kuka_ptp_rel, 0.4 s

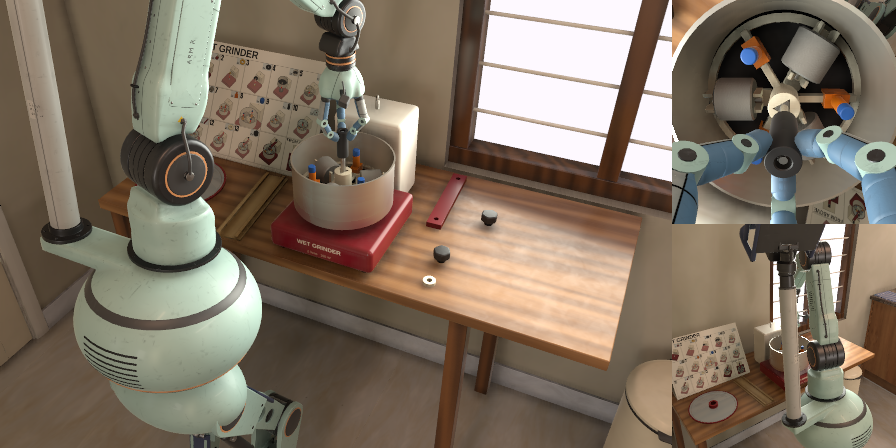R joints 21 8 118 2 47 -111, 357 -141 265, -2 -2 -100, 1 100 -2, 18, tips 0 -18 146, 15 8 146, -14 8 146. Torso joints 278. Base. Camera -765 -689 979, 71 36 -61, 44 -90 -2

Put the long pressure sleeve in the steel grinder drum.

PTP_REL {A1 -0.23, A2 3.56, A3 1.86, A4 0.18, A5 -5.43, A6 -0.04}
GRIP(2.9)
SET_thumb({thumb_x 0.0, thumb_y 3.5, thumb_z -2.0})
SET_index({index_x -2.8, index_y -2.4, index_z -2.1})
SET_middle({middle_x 4.7, middle_y -2.2, middle_z -2.9})
